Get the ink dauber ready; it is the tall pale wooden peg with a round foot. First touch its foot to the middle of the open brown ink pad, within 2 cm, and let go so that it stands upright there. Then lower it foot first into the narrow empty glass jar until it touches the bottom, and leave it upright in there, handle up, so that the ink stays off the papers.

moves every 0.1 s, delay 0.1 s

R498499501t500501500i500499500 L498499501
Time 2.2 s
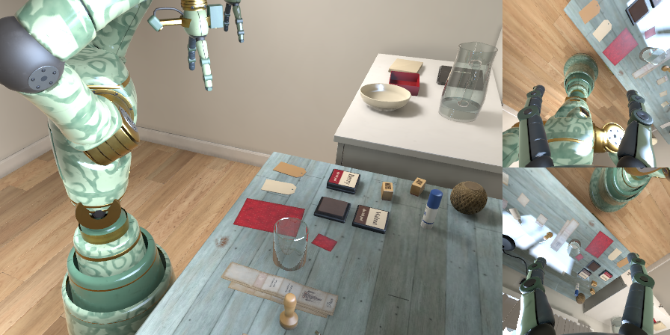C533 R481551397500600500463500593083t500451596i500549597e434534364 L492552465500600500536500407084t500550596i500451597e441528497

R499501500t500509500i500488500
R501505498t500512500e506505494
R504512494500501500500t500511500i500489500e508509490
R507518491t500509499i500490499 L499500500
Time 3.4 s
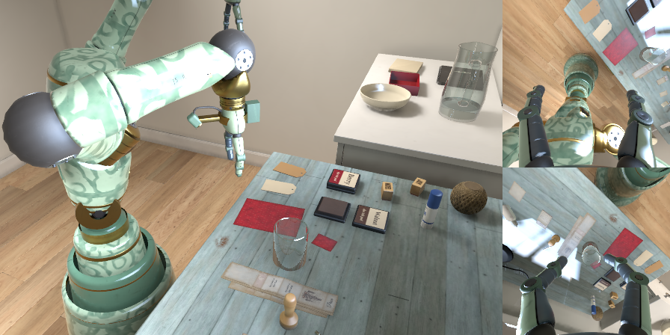C533 R497587380500600500472500596030t500476596i500517596e442554350 L492552464500600500536500407084t500550596i500451597e441528497

R516542479500503500500t500501500i500507501
R517541480500503499500t500492502
R517541479499503499500
R517541478499504500500
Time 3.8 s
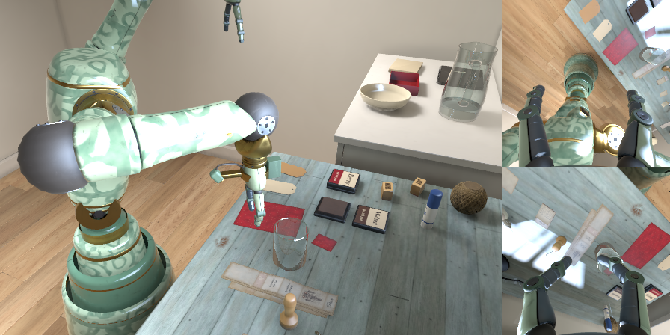C533 R505606371500600500476500597032t500477596i500521597e446560348 L492552464500600500536500407084t500550596i500451597e441528497

R518538478500504500500
R519534477500503500500
R518528477500502499500
R516522480499502499500
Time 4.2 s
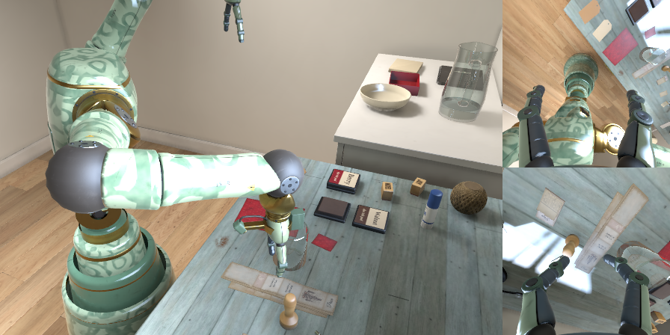C533 R512620362499600500480500598035t500477596i500523597e451565347 L492552464500600500536500407084t500550596i500451597e441528497

R511514486499502500500
R506508491
R503504496
hold
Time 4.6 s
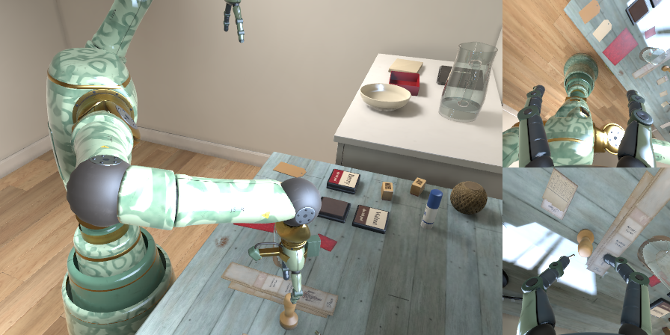C533 R517626356500600500482500598036t500477596i500523597e456571347 L492552464500600500536500407084t500550596i500451597e441528497

R499499500
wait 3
R498498501
hold
R498498501
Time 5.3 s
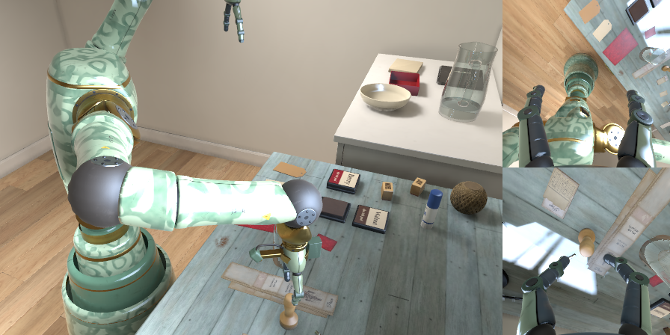C533 R517626356500600500482500598036t500477596i500523597e456571347 L492552464500600500536500407084t500550596i500451597e441528497

R498498501
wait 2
R499502501
R499506501
R498511501
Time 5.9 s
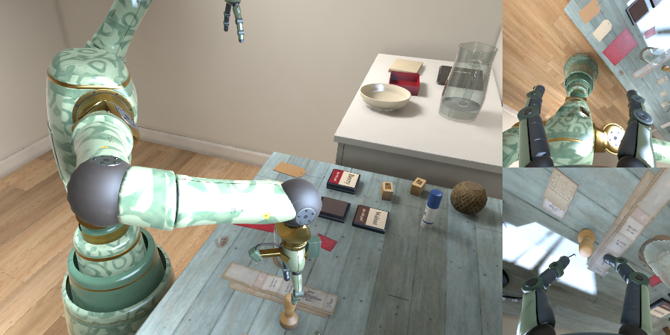C533 R517627356500600500482500598036t500477596i500523597e456571347 L492552464500600500536500407084t500550596i500451597e441528497

R498514501
R499512501
R499507501
R499503501
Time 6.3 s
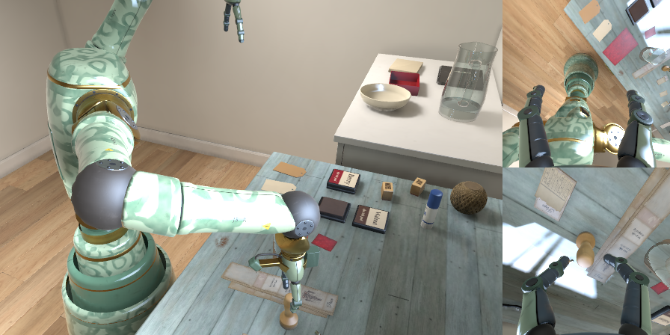C533 R517632356500600500482500598036t500477596i500523597e457572347 L492552464500600500536500407084t500550596i500451597e441528497

hold
hold
R498499500t500505500i500495500
hold
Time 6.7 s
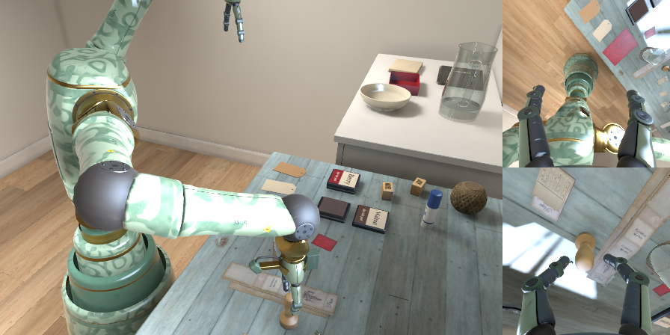C533 R517633356500600500482500598035t500477596i500523597e457572347 L492552464500600500536500407084t500550596i500451597e441528497

Rt500505500
Rt500505500i500495500
Rt500505500i500495500
Rt500505500i500495500
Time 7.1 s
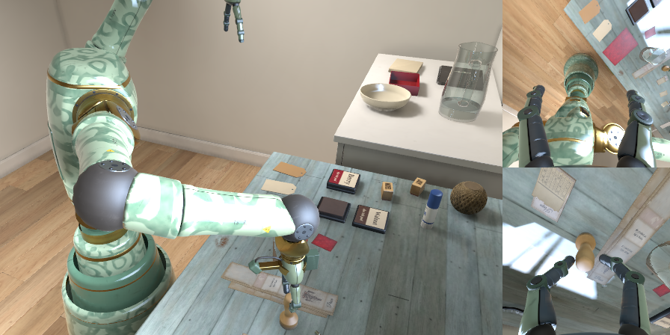C533 R517633356500600500482500598022t500484596i500517597e457572347 L492552464500600500536500407084t500550596i500451597e441528497

Rt500505500i500495500
Rt500505500i500495500
Rt500503499i500495499
Rt500507497i500488496
Rt500511495i500482492
hold
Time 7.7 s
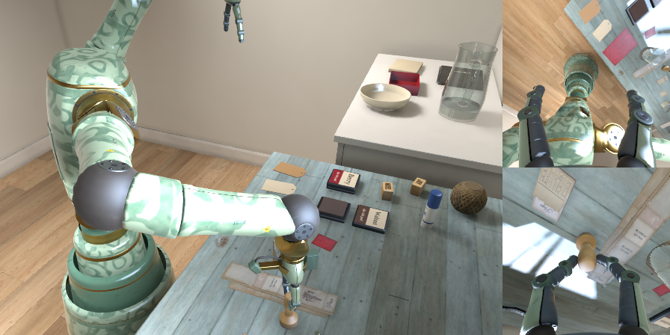C533 R517633356500600500482500598016t500487596i500514597e457572347 L492552464500600500536500407084t500550596i500451597e441528497

Rt500512495i500482492
Ri500483493
hold
hold
R499495500
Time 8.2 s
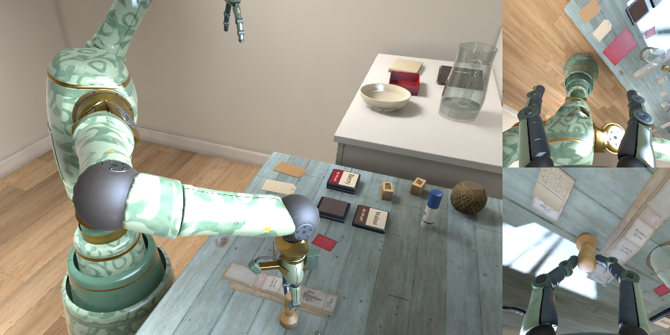C533 R517633356500600500482500598015t500487596i500514597e457572347 L492552464500600500536500407084t500550596i500451597e441528497

R499489500
R499481501
R499474501
R498468501
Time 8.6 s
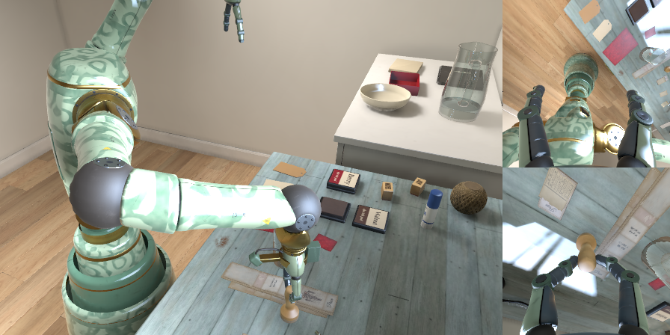C533 R517627356500600500482500598015t500487596i500514597e456571347 L492552464500600500536500407084t500550596i500451597e441528497

R499465501
R499465502
R501467505
R506474516
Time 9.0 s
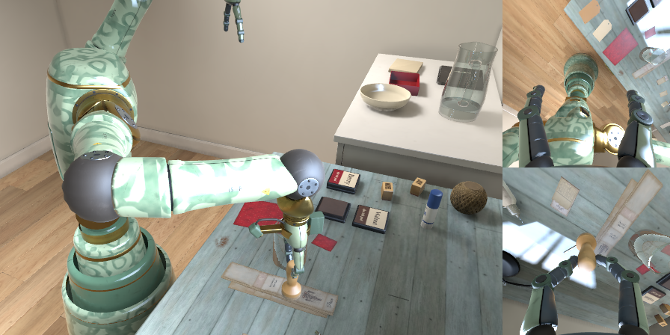C533 R518611357500600500482500598015t500487596i500514597e455569347 L492552464500600500536500407084t500550596i500451597e441528497

R510484528
R513493536
R514498538501501500500e541557517
R515500538e536539521
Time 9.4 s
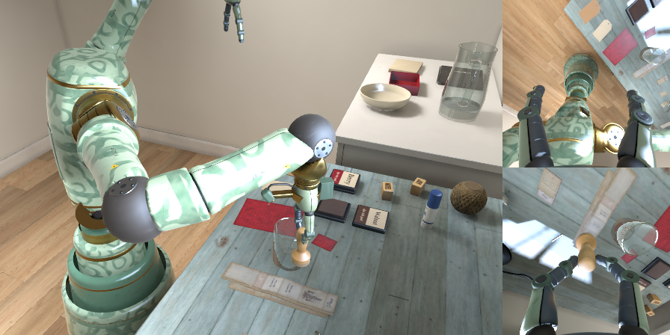C533 R523607371499600501483499599015t500487596i500514597e467586351 L493552464500600500536500407084t500550596i500451597e441528497

R515498541e532514522
R515498541e528503521
R515498540e528499523
R516499540e527500525
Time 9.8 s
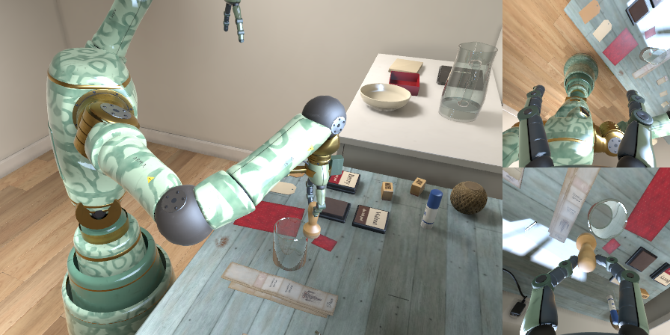C533 R531607389499600500483500599015t500487596i500514597e480589361 L492552465500600500536500407084t500550596i500451597e441528497

R516499541500500499500e526499527
R516499541e523496527
R515499541e522491528
R515499540e520488529
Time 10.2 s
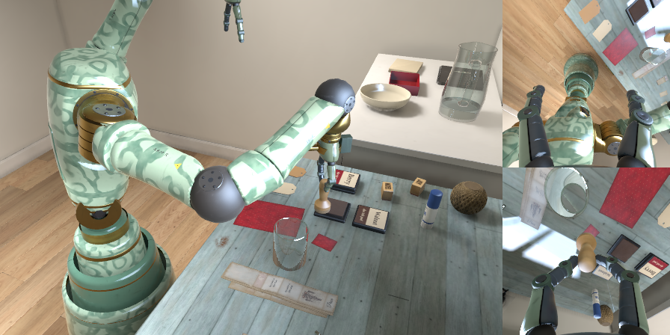C533 R538607406500600500483500599015t500487596i500514597e490587372 L492552465500600500536500407084t500550596i500451597e441528497

R516499540e519484531
R516499541e517482533
R515499540
R513503536
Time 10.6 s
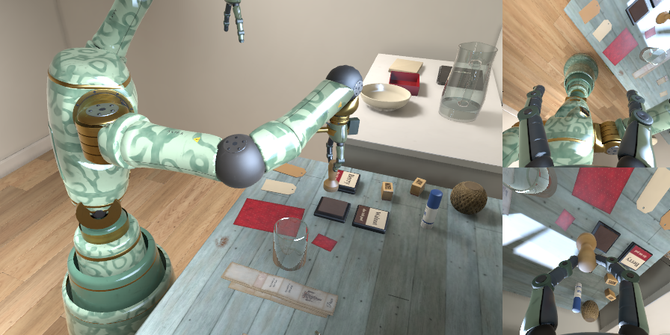C533 R546607424500600500483500599015t500487596i500514597e497581386 L492552465500600500536500407084t500550596i500451597e441528497

R512511531
R507521520
R502529509
R499530502
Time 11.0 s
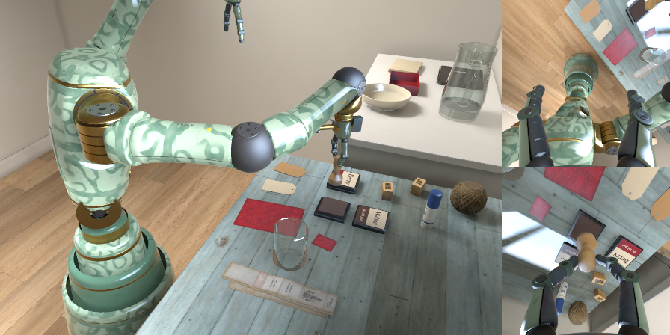C533 R549616433500600500483500599015t500487596i500514597e500584395 L492552465500600500536500407084t500550596i500451597e441528497

R498527500
R498520500
R498512501
R498505501
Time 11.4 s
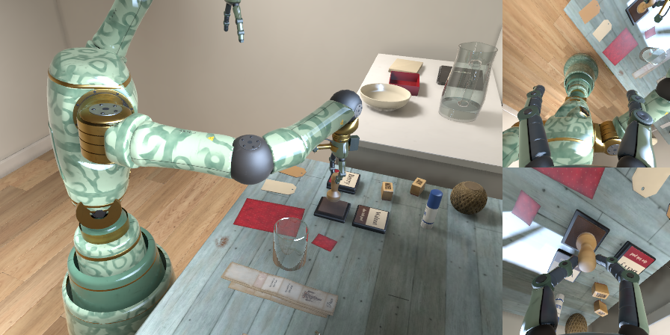C533 R549625433500600500483500599015t500487596i500514597e500589394 L492552464500600500536500407084t500550596i500451597e441528497

hold
hold
R499500500
R499502499
R499505499
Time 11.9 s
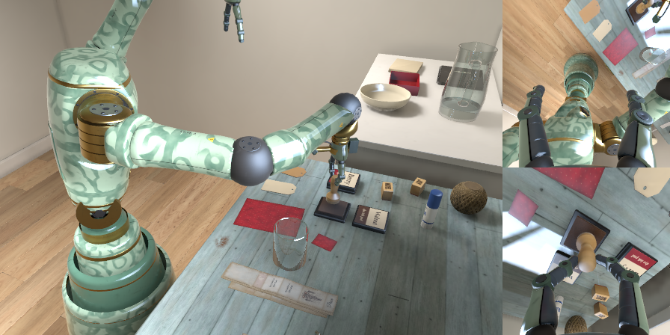C533 R549626433500600500483500599015t500487596i500514597e500589394 L492552465500600500536500407084t500550596i500451597e441528497

R499506499
R499505499
R499503499
R499501500
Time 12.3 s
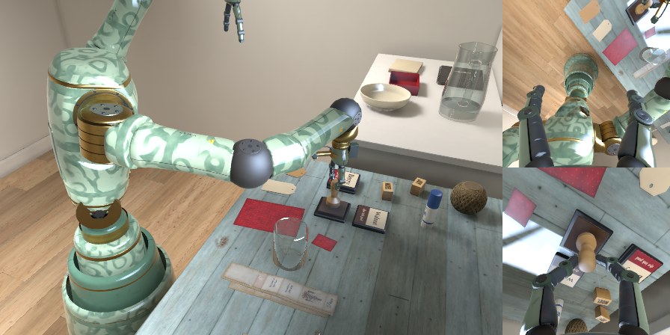C533 R550629433500600500483500599015t500487596i500514597e499590394 L492552464500600500536500407084t500550596i500451597e441528497

hold
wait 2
Rt500506498i500491497
Rt500500501i500499500
Rt500498500i500502500
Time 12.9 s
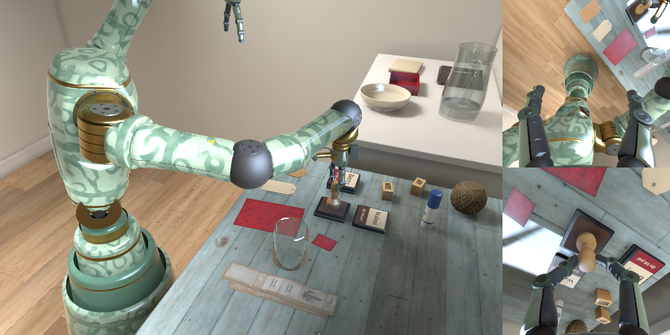C533 R550629433500600500483500599016t500487596i500514597e499590394 L492552464500600500536500407084t500550596i500451597e441528497

Rt500496500i500504500
Rt500490499i500509500
Ri500509500
Ri500506500
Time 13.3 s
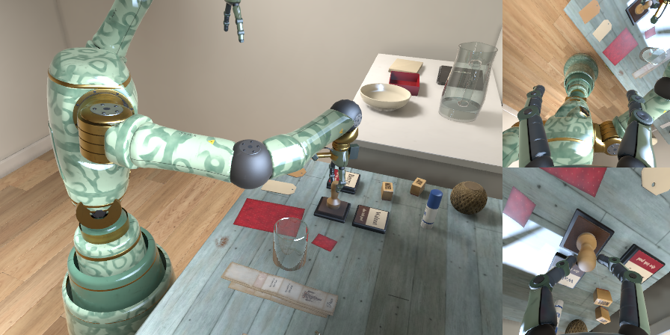C533 R550629433500600500483500599024t500483597i500518597e499590394 L492552464500600500536500407084t500550596i500451597e441528497

Rt500498500
hold
hold
R498497500
R499493501
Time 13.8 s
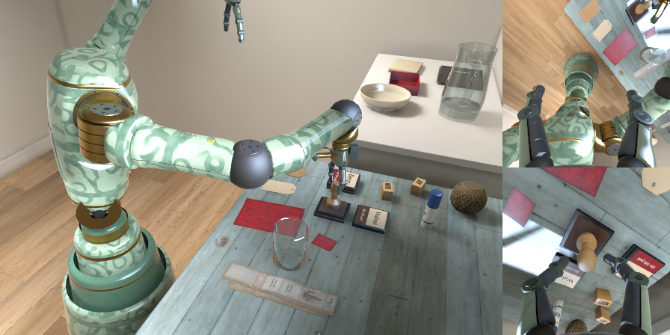C533 R550629432500600500483500599036t500476596i500523597e499590394 L492552464500600500536500407084t500550596i500451597e441528497

R499490501
R499489501
R499491500
hold
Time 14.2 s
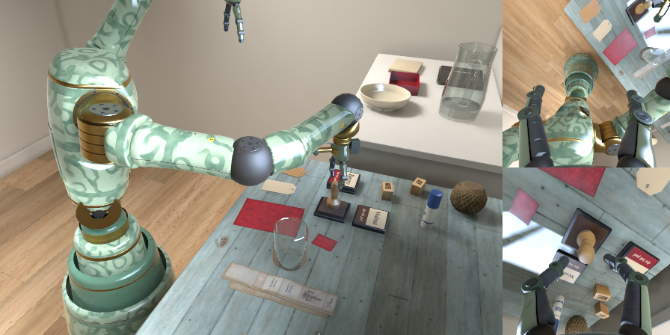C533 R550625433500600500483500599036t500476596i500523597e500589394 L492552465500600500536500407084t500550596i500451597e441528497

hold
hold
R499502501
R499505501
R499506501
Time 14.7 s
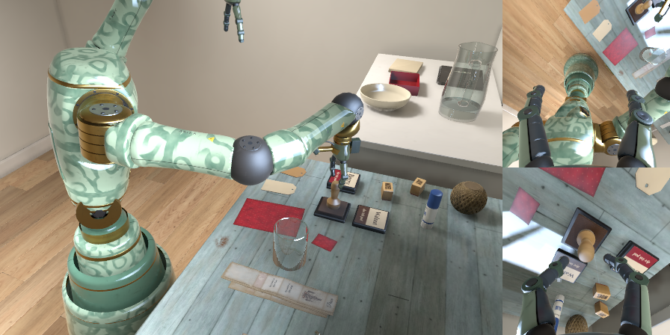C533 R550626433500600500483500599036t500476596i500523597e500589394 L492552465500600500536500407084t500550596i500451597e441528497

R499505501
hold
R498500501
Rt500505500i500495500
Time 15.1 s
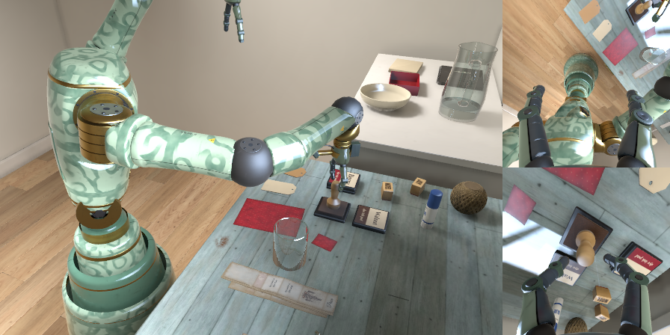C533 R550628433500600500483500599036t500476596i500523597e500590395 L492552464500600500536500407084t500550596i500451597e441528497

hold
R498499500t500505500i500495500
Rt500505500i500495500
Rt500505500i500495500
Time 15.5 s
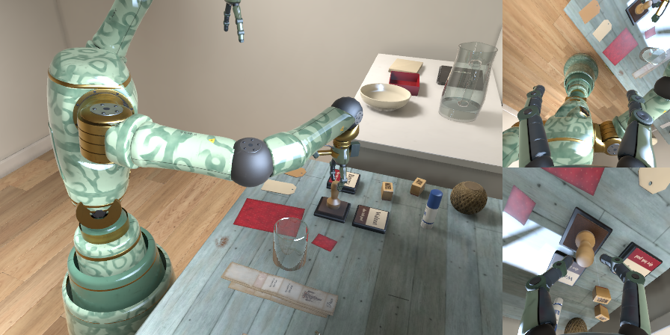C533 R550628433500600500483500599025t500482596i500518597e500590394 L492552464500600500536500407084t500550596i500451597e441528497

Rt500505500i500495500
Rt500505500i500495500
Rt500505500i500495500
Rt500501499i500498499
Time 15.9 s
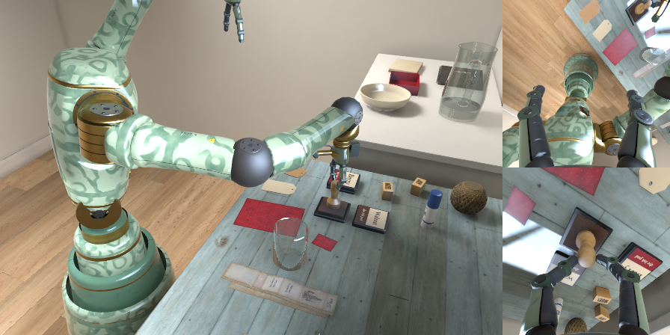C533 R550628433500600500483500599017t500487597i500514597e500590394 L492552464500600500536500407084t500550596i500451597e441528497

Rt500505498i500491497
Rt500509496i500485494
Rt500512495i500483492
Ri500484493
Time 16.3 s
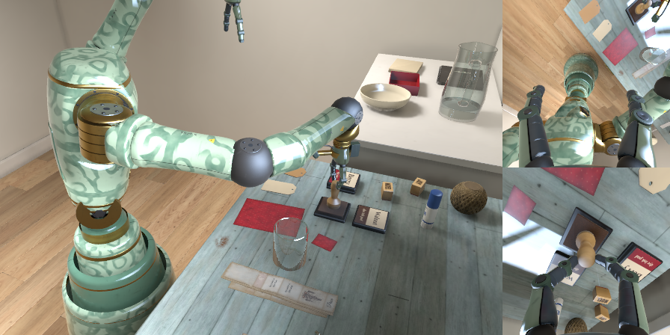C533 R550628433500600500483500599014t500487596i500513597e500590394 L492552464500600500536500407084t500550596i500451597e441528497

Rt500512495i500484493
hold
hold
R499495500
R498491500
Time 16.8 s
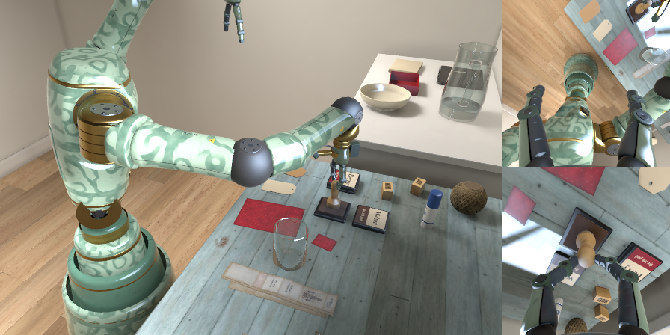C533 R550627433500600500483500599014t500487596i500512596e500590395 L492552464500600500536500407084t500550596i500451597e441528497

R498484500
R497477498e501486500
R491473492e499487492
R485472483e495489481
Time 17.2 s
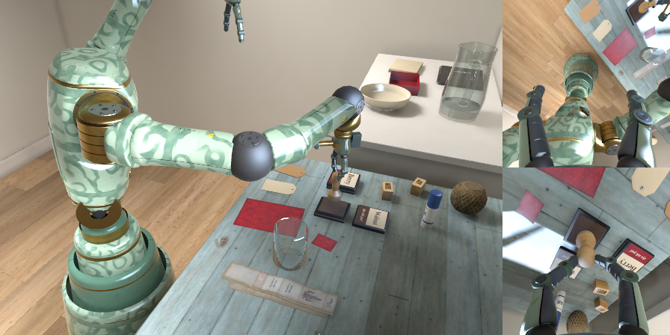C533 R549619431500600500483500599014t500487596i500512596e499585392 L492552465500600500536500407084t500550596i500451597e441528497

R480476475e491493473
R476481469
R473483467
R473484467
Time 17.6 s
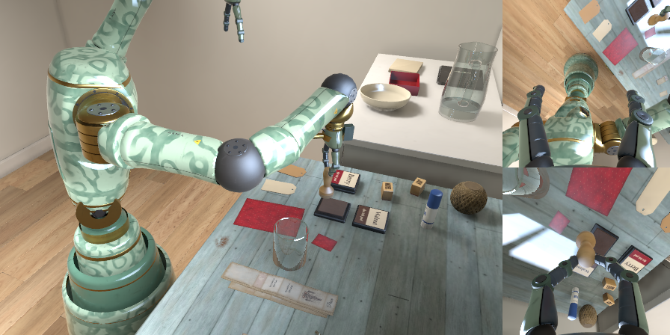C533 R540610418500600500483500599014t500487596i500512596e493583378 L492552464500600500536500407084t500550596i500451597e441527497

R473486466
R473489466
R473494466
R475498468
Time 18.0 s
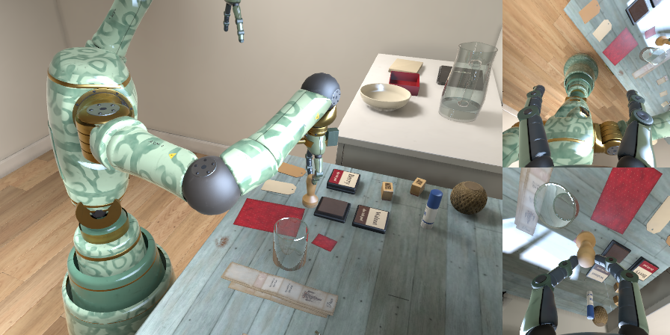C533 R529606403500600500483500599014t500487596i500512596e483582363 L492552464500600500536500407084t500550596i500451597e441528497

R479501474
R483503480
R489504487
R493503493499500501500
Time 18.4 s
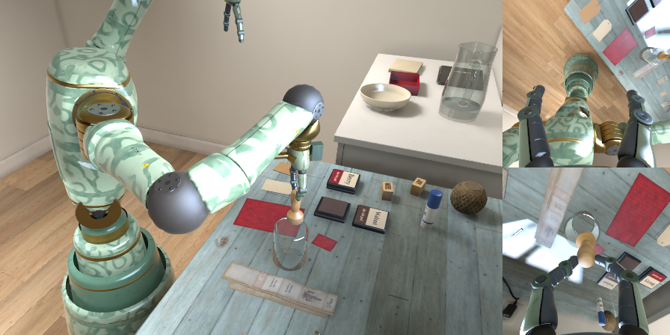C533 R522607394500600500483500599014t500487596i500512596e474582356 L492552464500600500536500407084t500550596i500451597e441528497

R496501497
R498499499500500500500
hold
hold
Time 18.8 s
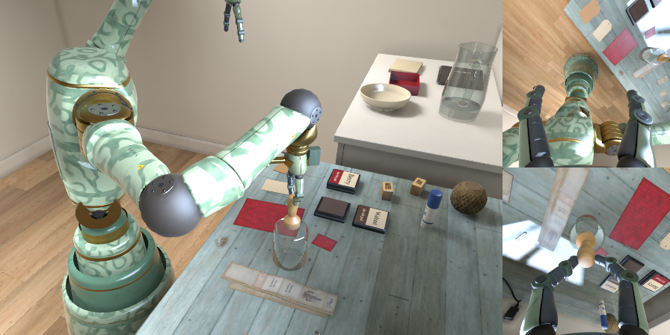C533 R521608393500600500483500599014t500487596i500512596e473582355 L492552465500600500536500407084t500550596i500451597e441528497

R499503501
R499509501
R499517501
R498524500
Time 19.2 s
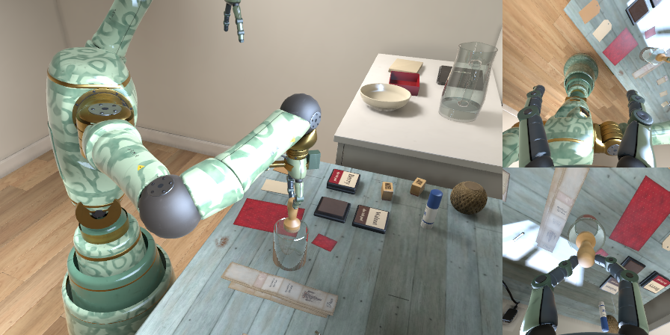C533 R521612393500600500483500599014t500487596i500512596e473583355 L492552464500600500536500407084t500550596i500451597e441528497

R498529500
R499530500
R499525500
R499519501
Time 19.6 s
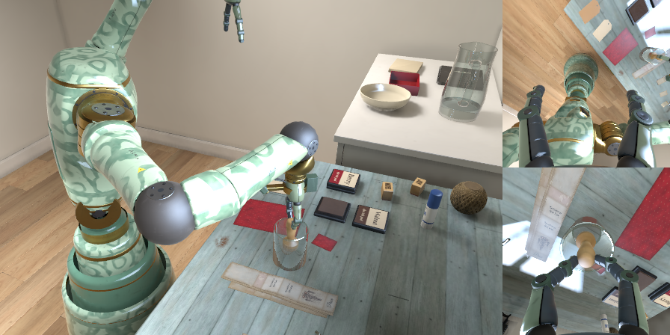C533 R521623393500600500483500599014t500487596i500512596e472585354 L492552464500600500536500407084t500550596i500451597e441528497

R499513501
R499509500
R498506500
R498504501
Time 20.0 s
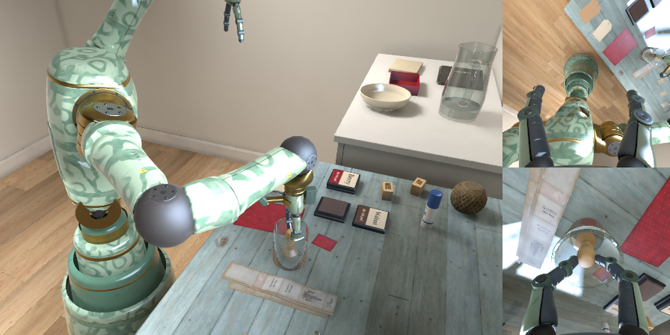C533 R521630393500600500483500599014t500487596i500512596e471586354 L492552464500600500536500407084t500550596i500451597e441528497

R499502501
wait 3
Rt500506498i500492497
R499498500t500500499i500499500
R499497500t500498500i500502500
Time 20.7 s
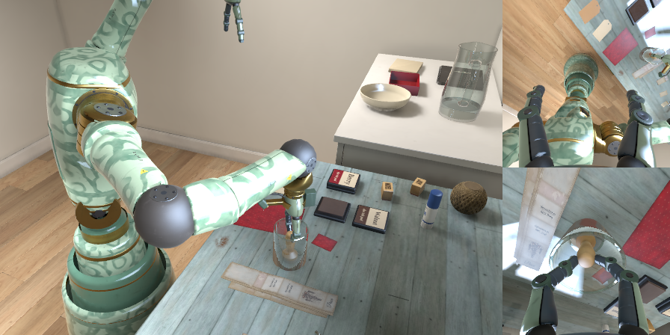C533 R521630393500600500483500599015t500487596i500513596e471586354 L492552464500600500536500407084t500550596i500451597e441528497

Rt500497500i500503500
R498497501
R498496501
R499495501
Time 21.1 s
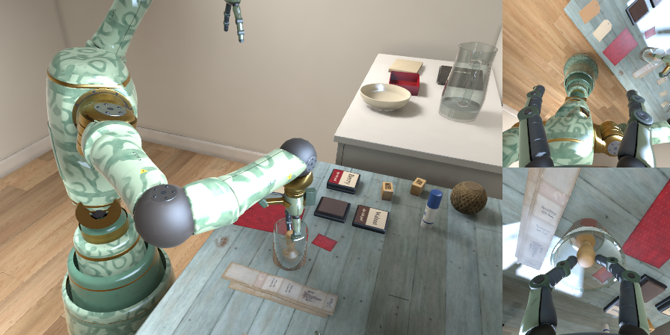C533 R521629393500600500483500599019t500484596i500515596e471586354 L492552464500600500536500407084t500550596i500451597e441528497

R499493500
R499489500
R499484501t500494500i500506500
R499478501t500482500i500518500
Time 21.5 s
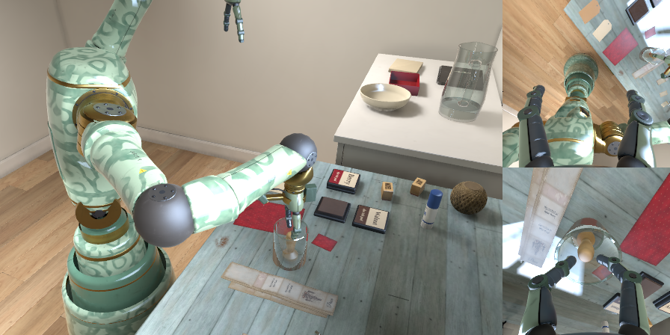C533 R521626393500600500483500599021t500484596i500516597e471585354 L492552464500600500536500407084t500550596i500451597e441528497

R498473501t500472500i500529500
R494470501t500472500i500529500
R490469502
R482470504
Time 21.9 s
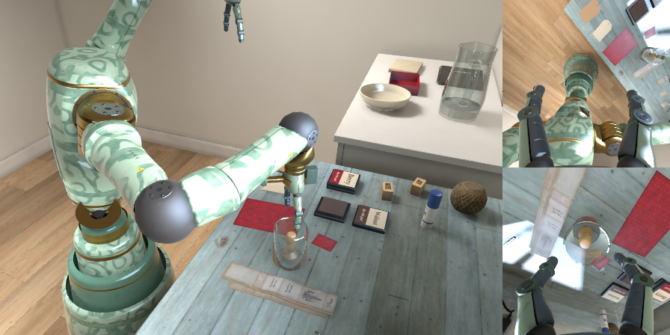C533 R520614393500600500483500599078t500455597i500544598e471583354 L492552464500600500536500407084t500550596i500451597e441528497

R475472506
R470476507
R467480507
R467483507
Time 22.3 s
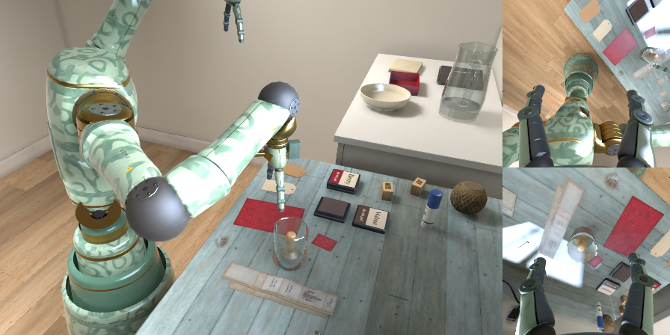C533 R509603395500600500483500599083t500450596i500550597e468581351 L492552465500600500536500407084t500550596i500451597e441528497

R468487507
R472490506
R477493505
R484496504
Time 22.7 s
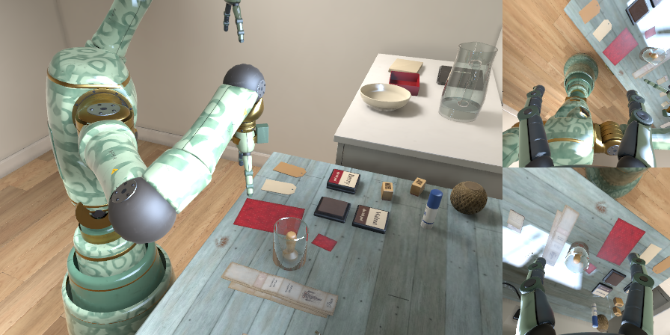C533 R496598398500600500483500599083t500450596i500550597e464580349 L492552464500600500536500407084t500550596i500451597e441528497

R491497503
R495498501
hold
hold
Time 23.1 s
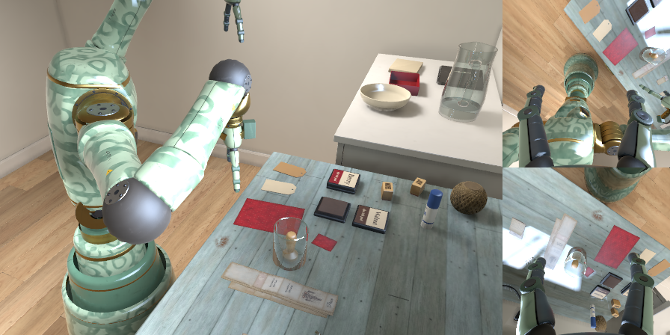C533 R493598398500600500483500599083t500450596i500550597e463580349 L492552465500600500536500407084t500550596i500451597e441528497

R499499501
hold
hold
hold
